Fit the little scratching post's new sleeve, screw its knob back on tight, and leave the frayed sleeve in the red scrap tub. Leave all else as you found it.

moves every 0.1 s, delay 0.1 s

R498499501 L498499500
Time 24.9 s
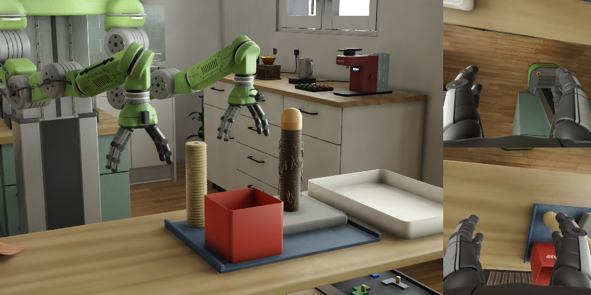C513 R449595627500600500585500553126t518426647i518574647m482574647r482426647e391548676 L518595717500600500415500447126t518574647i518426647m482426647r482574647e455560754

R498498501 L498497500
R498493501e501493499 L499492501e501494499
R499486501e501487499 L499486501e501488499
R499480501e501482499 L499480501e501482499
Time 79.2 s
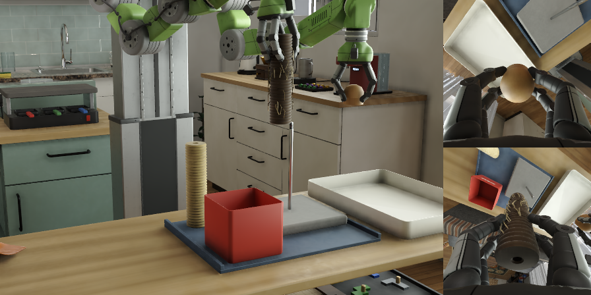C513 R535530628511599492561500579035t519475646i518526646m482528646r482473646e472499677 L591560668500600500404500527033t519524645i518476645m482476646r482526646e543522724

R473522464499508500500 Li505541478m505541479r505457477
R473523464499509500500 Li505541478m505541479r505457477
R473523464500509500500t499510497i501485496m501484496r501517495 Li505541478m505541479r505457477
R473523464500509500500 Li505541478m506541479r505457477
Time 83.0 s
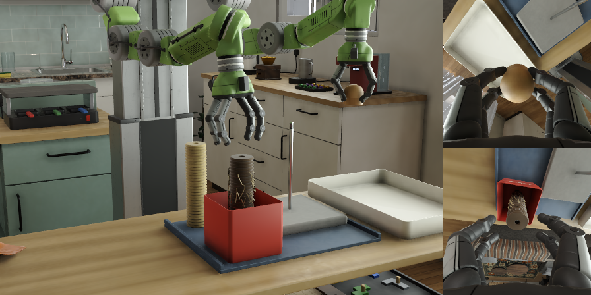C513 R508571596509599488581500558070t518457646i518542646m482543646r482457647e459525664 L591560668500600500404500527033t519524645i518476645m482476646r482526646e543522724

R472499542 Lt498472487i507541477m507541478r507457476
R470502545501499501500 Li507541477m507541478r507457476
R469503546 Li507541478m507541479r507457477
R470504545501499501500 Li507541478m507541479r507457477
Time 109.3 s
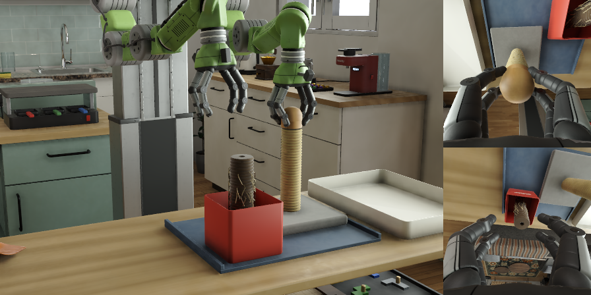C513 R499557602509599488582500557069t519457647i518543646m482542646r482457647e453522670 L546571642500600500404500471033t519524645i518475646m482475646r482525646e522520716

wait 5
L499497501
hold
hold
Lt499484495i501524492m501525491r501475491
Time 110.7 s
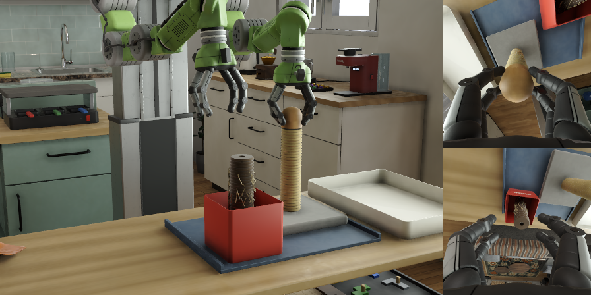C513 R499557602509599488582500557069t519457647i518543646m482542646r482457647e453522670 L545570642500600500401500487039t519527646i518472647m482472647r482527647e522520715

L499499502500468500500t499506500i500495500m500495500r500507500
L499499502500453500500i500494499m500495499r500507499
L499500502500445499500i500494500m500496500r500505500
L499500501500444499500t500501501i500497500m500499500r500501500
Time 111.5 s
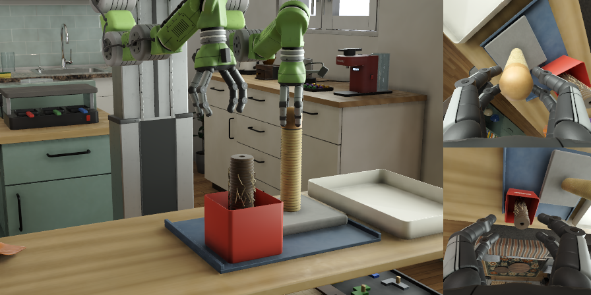C513 R499557602509599488582500557069t519457647i518543646m482542646r482457647e453522670 L545570642500600500494500400051t519533647i518466647m482466647r482533647e523527714

L500499501500444500500
L500499501500444500500e501504497
L500499501500444500500e501499498
L499499502500444500500e500499498
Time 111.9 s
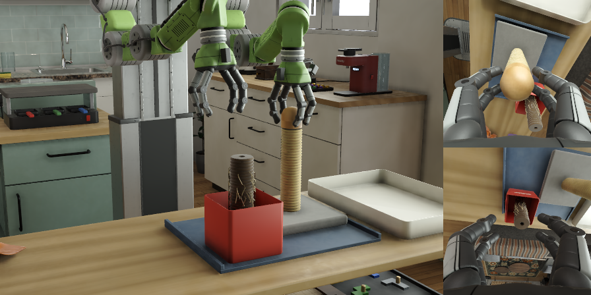C513 R499557602509599488582500557069t519457647i518543646m482542646r482457647e453522670 L545570642500600500570500429050t519533647i518467647m482467647r482533647e523530713

L499499502500444500500e501500499
L499499501500444500500e501499499
L500499501500444500500e501499498
L500499501500444500500e501500499
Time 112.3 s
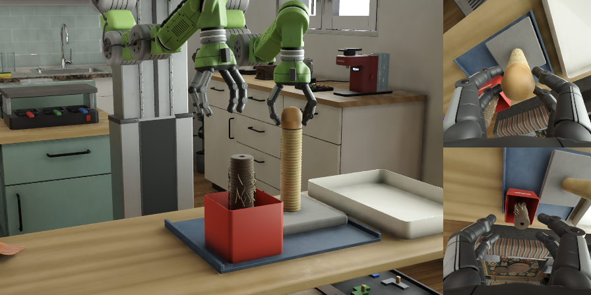C513 R499557602509599488582500557069t519457647i518543646m482542646r482457647e453522670 L545570642500600500600500504050t519533647i518467647m482467647r482533647e523530713

L500499501500443500500e501500499
L500499501499444500500e501500499
L499499502500444500500
L499499502500444500500e501501498
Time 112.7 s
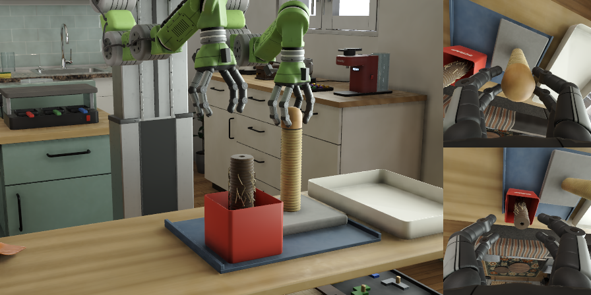C513 R499557602509599488582500557069t519457647i518543646m482542646r482457647e453522670 L545571642500600500564500577050t519533647i518467647m482467647r482533647e523530713

L500499501500443500500e501499498
L500500502500444500500e501500498
L500500502500444500500e501501498
L500499501499443500500e500500498
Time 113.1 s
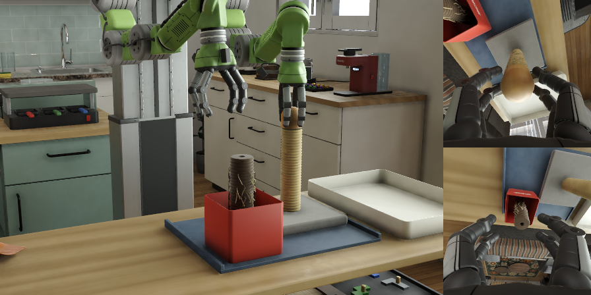C513 R499557602509599488582500557069t519457647i518543646m482542646r482457647e453522670 L545571642500600500487500599050t519533647i518467647m482467647r482533647e523531713

L499499501499443500500
L499499502500447500500
L499499502500468500500
L500499501500489500500
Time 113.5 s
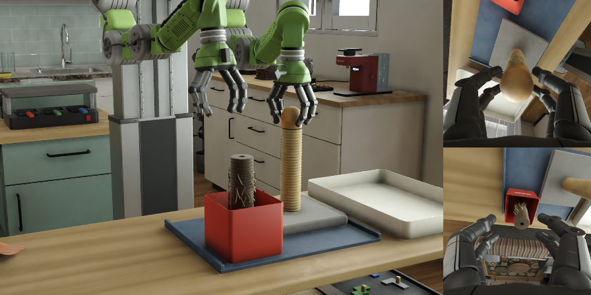C513 R499557602509599488582500557069t519457647i518543646m482542646r482457647e453522670 L545570642500600500421500561050t519533647i518467647m482467647r482533647e523532712

L500499501500498500500
hold
Lt500497500i500503500m500503500r500497500
L499500502t500495500i500505500m500505500r500495500
L500500502500501500500t500494500i500505500m500505500r500495500
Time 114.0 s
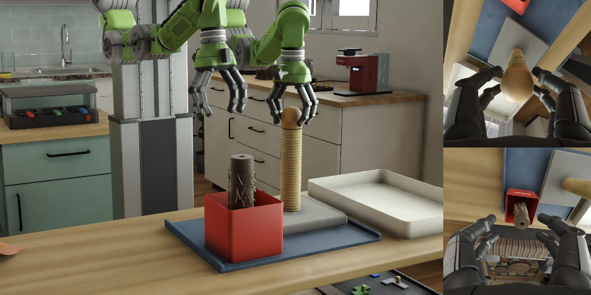C513 R499557602509599488582500557069t519457647i518543646m482542646r482457647e453522670 L545570642500600500418500557049t519532647i518467647m482467647r482533647e523533712

L500500502500502500500t500494500i500505500m500505500r500495500
L500500502500503500500t500494500i500505500m500505500r500495500
L500500502500507500500t500499500i500501500m500501500r500499500
L500500502500516500500t500487496i500518495m500518495r500482495
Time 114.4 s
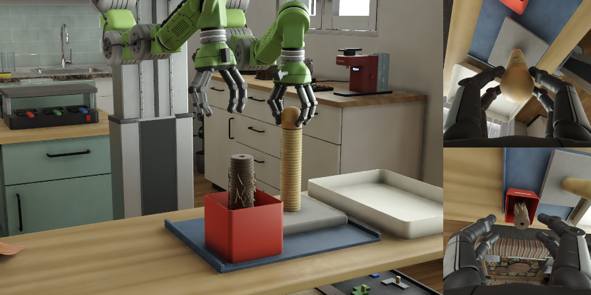C513 R499557602509599488582500557069t519457647i518543646m482542646r482457647e453522670 L545571642500600500420500560038t519526647i518472647m482472647r482528647e523533712

L500500502500532500500t500475489i500535485m500535485r500465485
L500500501500547500500t500467484i500545476m500545476r500455476
L500499501500554500500
L500498501500556500500t498470485
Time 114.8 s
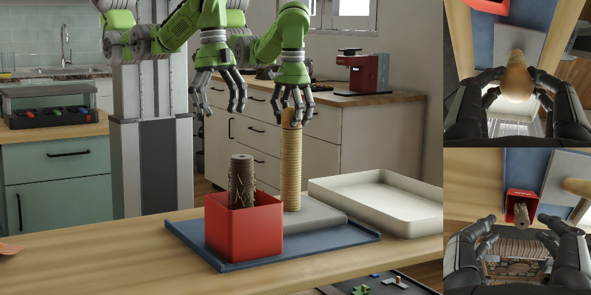C513 R499557602509599488582500557069t519457647i518543646m482542646r482457647e453522670 L546571642500600500453500588032t520523646i518475646m482475646r482525646e523531713

L499498501500556500500
L499498501500557500500
L499498501500557500500
L500498501500556500500
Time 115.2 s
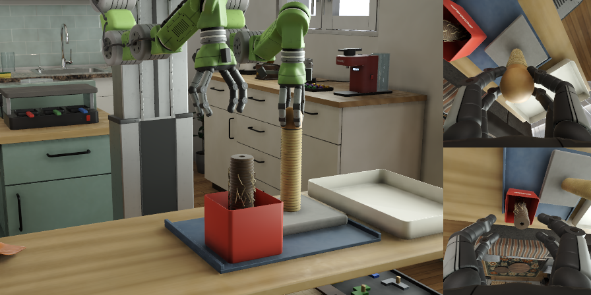C513 R499557602509599488582500557069t519457647i518543646m482542646r482457647e453522670 L546571642500600500534500594032t520523646i518475646m482475646r482525646e523528714

L499498501500555500500
L499498501500556500500
L499498501500556500500
L499498501500556500500
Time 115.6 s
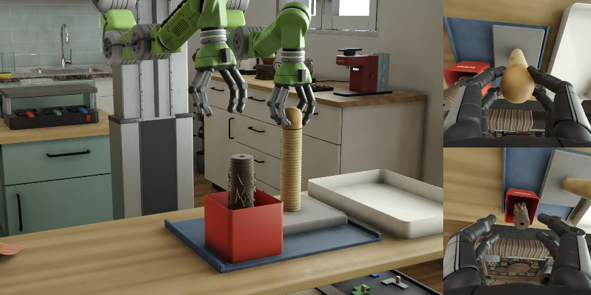C513 R499557602509599488582500557069t519457647i518543646m482542646r482457647e453522670 L546571642500600500592500538032t520523646i518475646m482475646r482525646e523524715

L499498501500556500500
L499498501500556500500
L499498501500556500500e501496500
L499498501500556500500e501501499
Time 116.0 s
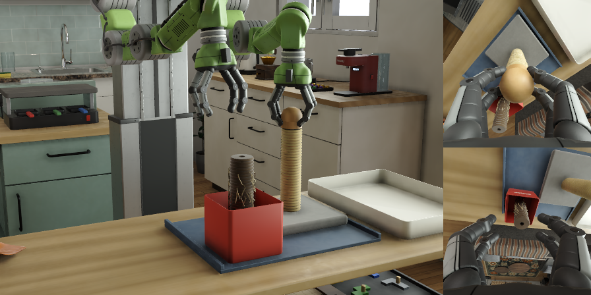C513 R500557602509599488582500557069t519457647i518543646m482542646r482457647e453522670 L546571642500600500591500458032t520523646i518475646m482475646r482525646e522520715

L499498502500556500500
Re501498498 L499498502500556500500e501500498
L499498502500556500500
L499498502500556500500
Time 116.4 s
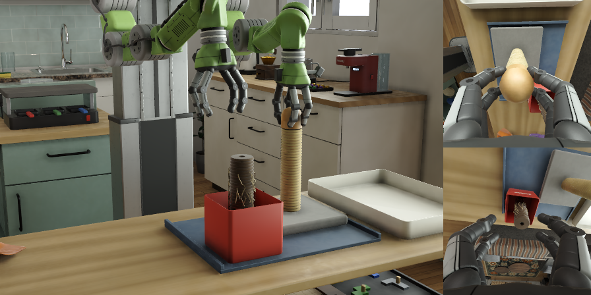C513 R500557602509599488582500557069t519457647i518543646m482542646r482457647e453522670 L546571642500600500530500404032t520523646i518475646m482475646r482525646e522520715

L499498502500556500500i501543477m501542478r501458478
L499498502500556500500
L499498501500556500500i501543477m501542478r501458478
L499498502500556500500i501543477m501542478r501458478
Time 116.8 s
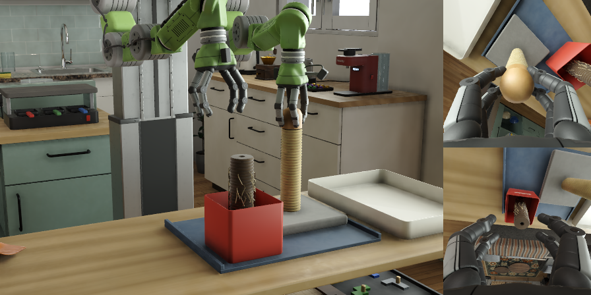C513 R499557602509599488582500557069t519457647i518543646m482542646r482457647e453522670 L546571642500600500449500414032t520523646i518475646m482475646r482525646e522517716

L500498502500556500500i501543477m501542478r501458478
L500498501500552500500i501543477m501542478r501458478
L500498502500533500500i501543477m501542478r501458478
L500498502499512500500i502543477m502542478r502458478
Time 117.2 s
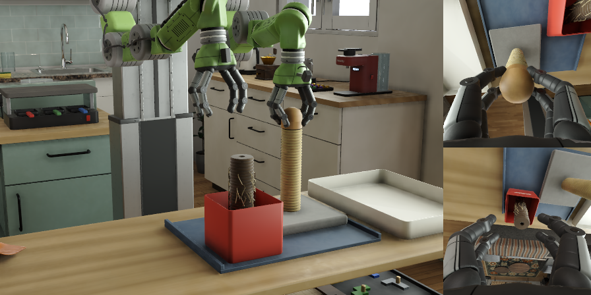C513 R499557602509599488582500557069t519457647i518543646m482542646r482457647e453522670 L545571642500600500403500477032t520523646i518475646m482475646r482525646e522514716

Li502543477m502542478r502458478
L500498501500500500500t498476490i502536483m502535484r502465484
Lt498479492i502531487m502531487r502470487
Lt498478491i502534485m502533486r502467486
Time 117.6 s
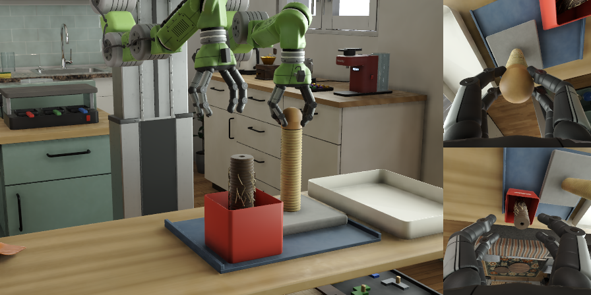C513 R499557602509599488582500557069t519457647i518543646m482542646r482457647e453522670 L546571642500600500401500488032t520523646i518475646m482475646r482525646e522514716

Lt498479491i502532486m502532486r502469486
Li502532487m502531487r502469487
Lt499489497i501517495m501516495r501484495
Re501499498 Lt500499500i500501500m500501500r500499500e501504498
L499498502500499500500t500501500i500499500m500499500r500501500
Lt500501500i500499500m500499500
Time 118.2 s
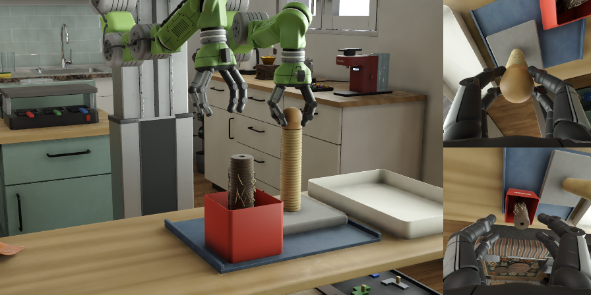C513 R499557602509599488582499557069t519457647i518543646m482542646r482457647e453522670 L546571642500600500401500488036t520525646i518473646m482473646r482527646e522514716

L500499501500495500500t500501500i500499500m500499500r500501500
L500499501500489500500t500502500i500498500m500498500r500502500
L499499502500476500500t499507500i500494500m500494500r500505500
L499499502500460500500t499507500i500493500m500493500r500506500
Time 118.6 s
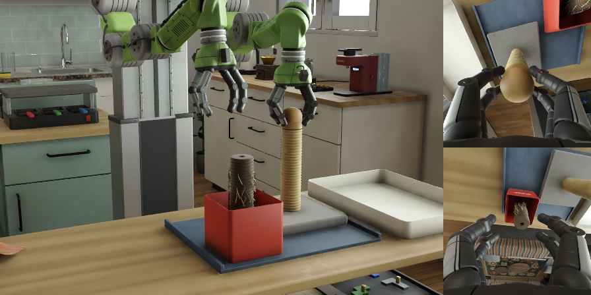C513 R499557602509599488582500557069t519457647i518543646m482542646r482457647e453522670 L546571642500600500403500475041t520527647i518471646m482471646r482529646e522515716

L500500501500450500500t499505500i500496500m500496500r500504500
L500500501500446500500i500499500m500499500r500501500
L499500502500445500500t499500500
L499499502500445500500
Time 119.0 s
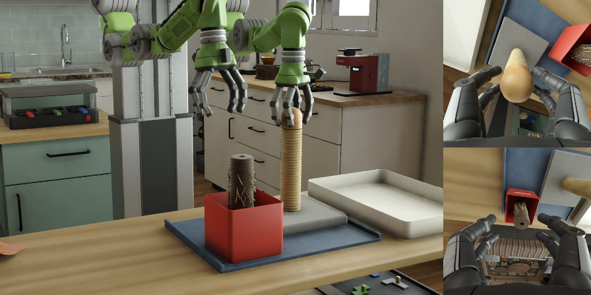C513 R499557602509599488582500557069t519457647i518543646m482542646r482457647e453522670 L546571642500600500445500416051t519533647i518466646m482466646r482534646e523519715

L499499501500445500500
L500499501500445499500
L500499501500445500500
L499499501500445500500
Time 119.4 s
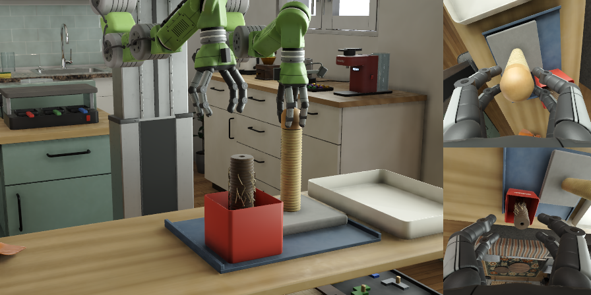C513 R499557602509599488582500557069t519457647i518543646m482542646r482457647e453522670 L546571642500600500524500403051t518533647i518466646m482466646r482533646e523524715

L500500502500445500500
L500500502500445500500
L500499502500445500500
L499499501500445500500
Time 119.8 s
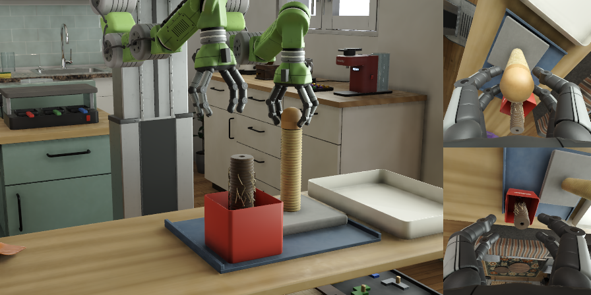C513 R499557602509599488582500557069t519457647i518543646m482542646r482457647e453522670 L546571642500600500587500451051t518533647i518466646m482466646r482533646e523529714

L499499501500445500500e501503497
L499499501500445500500e501498498
L500499502500445500500e501498498
L499500502500445500500e501500499
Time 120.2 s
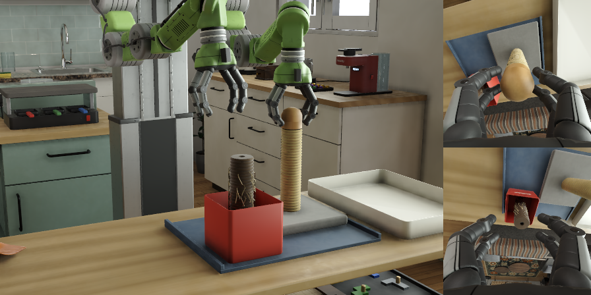C513 R499557602509599488582500557069t519457647i518543646m482542646r482457647e453521670 L546571642500600500595500530051t518533647i518466646m482466646r482533646e523531713

L500499501499445500500e501500498
L500499501499445500500e501499498
L500499501500445500500
Re501500498 L499499502500445500500e501500498
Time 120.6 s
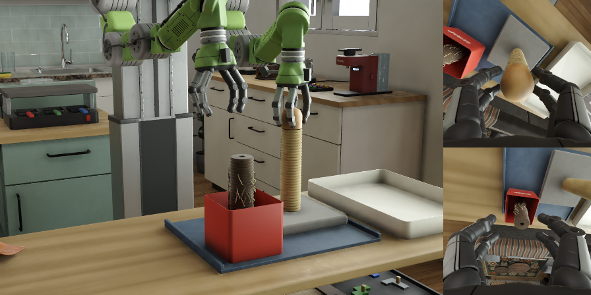C513 R499557602509599488582500557069t519457647i518543646m482542646r482457647e453521670 L546571642500600500543500590051t518533647i518466646m482466646r482533646e523531713

L499499502500445500500e500498499
Re501501498 L499499502500445500500e501498499
L500500501500445500500
L500499501499445500500e501506496
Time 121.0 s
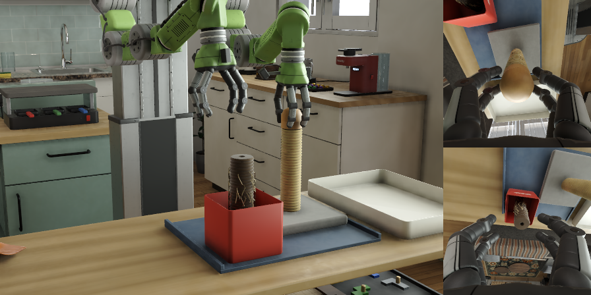C513 R499557602509599488582500557069t519457647i518543646m482542646r482457647e453522670 L545571642500600501463500593051t518533647i518466646m482466646r482533646e523531713

L500499501499458500500
L500499502500479500500
hold
hold
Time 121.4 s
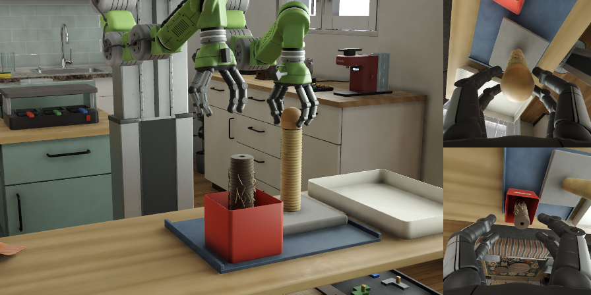C513 R499557602509599488582500557069t519457647i518543646m482542646r482457647e453522670 L546571642500600500424500564051t518533647i518466646m482466646r482533646e523533712

hold
hold
L500500502
L500501502
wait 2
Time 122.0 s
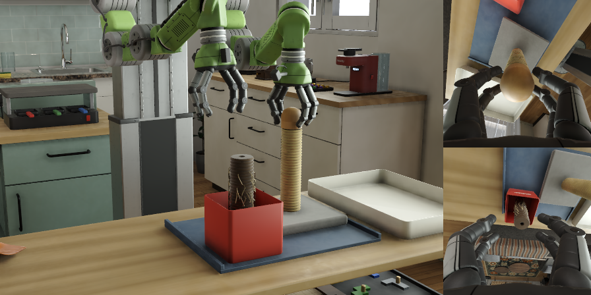C513 R499557602509599488582500557069t519457647i518543646m482542646r482457647e453522670 L546571642500600500424500565051t518533647i518466646m482466646r482533646e524533712

hold
L499499501t500495500i500505500m500505500r500495500
L499499501500501500500
L499498501t500495500i500505500m500505500r500495500
L499498501500502500500t500495500i500505500m500505500r500495500
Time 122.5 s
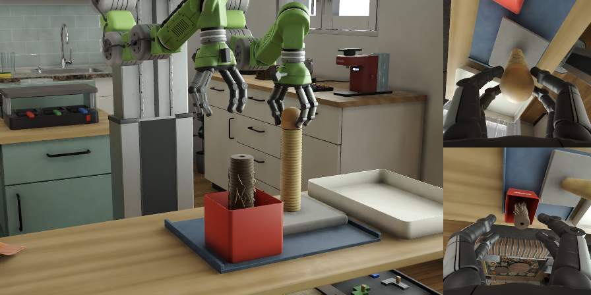C513 R499557602509599488582500557069t519457647i518543646m482542646r482457647e453522670 L546571642500600500424500565043t518529647i518470647m482470646r482530646e523533712

L499499501500508500500t500495500i500505500m500505500r500495500
L500499501500516500500t500499500i500505500m500501500r500499500
L500499501500532500500t500489496i500517495m500516495r500483495
L500499501499547500500t500476490i500533486m500533486r500466485
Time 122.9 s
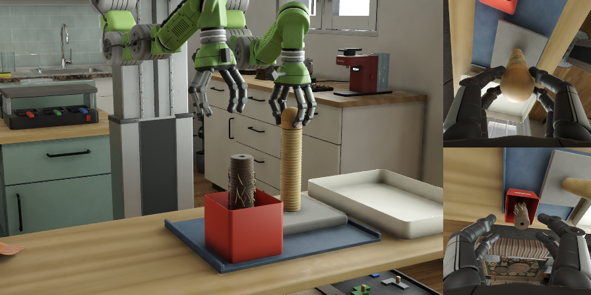C513 R499557602509599488582500557069t519457647i518543646m482542646r482457647e453522670 L545571642500600500437500578038t518527647i518473647m482473647r482528647e523532712

L500499501499554500500t500467484i500544476m500544476r500454475
L500499501500555500500m500542478
L500498501500555499500t499469486r500456477
L500498501500555500500t499470486
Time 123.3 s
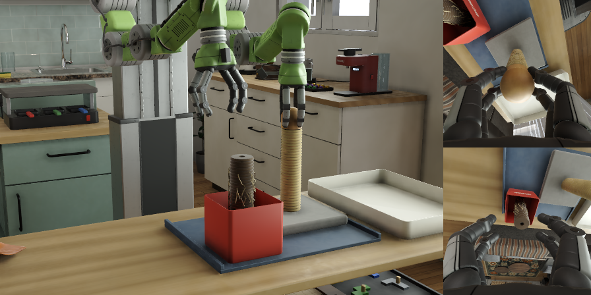C513 R499557602509599488582500557069t519457647i518543646m482542646r482457647e453522670 L546571642500600500511500599033t519524645i518475646m482475645r482525646e523529713

L500498501500555500500r500457477
L500498501500555500500
L499498501500556500500
L499498500500555500500
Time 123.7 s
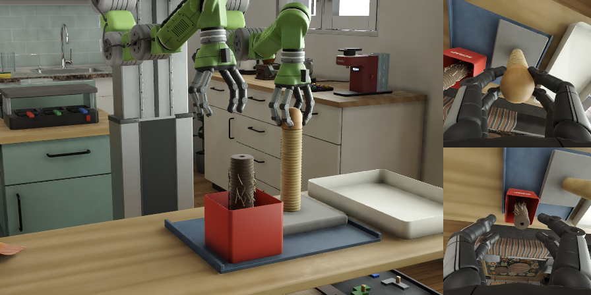C513 R499557602509599488582500557069t519457647i518543646m482542646r482457647e453522670 L546571642500600500580500560033t519524645i518475646m482475645r482525646e523526714

L499498500500555500500
L499498501500555500500
L499498500500555500500
L499498500500555499500e500496499
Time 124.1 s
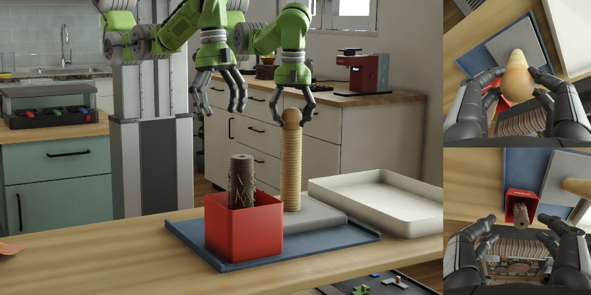C513 R500557602509599488582500557069t519457647i518543646m482542646r482457647e453522670 L546572642500600500598500482033t519524645i518475646m482475645r482525646e523522715

L499498501499555500500e500500499
L499498501500556500500e501501498
L499498500500556500500
L499498501500555500500e501499499
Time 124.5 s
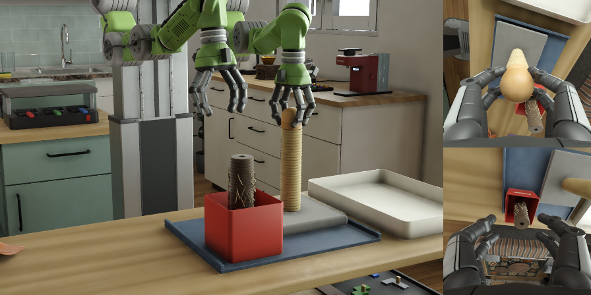C513 R500557602509599488582500557069t519457647i518543646m482542646r482457647e453522670 L546572642500600500554500416033t519524645i518475646m482475645r482525646e523521715

L499498501500555500500
L499498501500555499500
L499498501499555500500
L499498501500555500500
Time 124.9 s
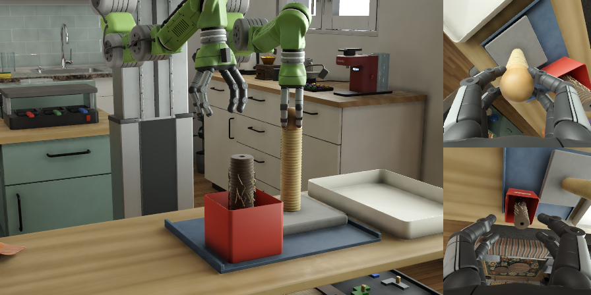C513 R500557602509599488582500557069t519457647i518543646m482542646r482457647e453522670 L546572642500600500475500403033t519524645i518475646m482475645r482525646e522519715

L499498501500555500500
L499498501500556500500
L499498501500555500500
L499498501500551500500
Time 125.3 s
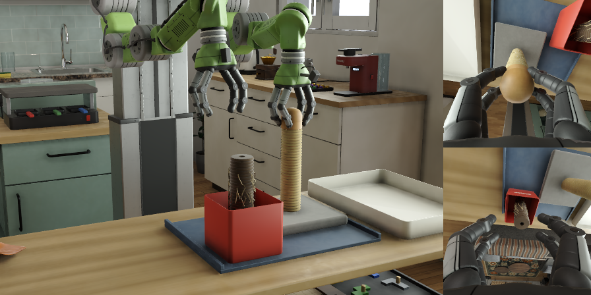C513 R500557602509599488582500557069t519457647i518543646m482542646r482457647e453522670 L546572642500600500412500452033t519524645i518475646m482475645r482525646e522515716

L499498501500533500500
hold
hold
hold
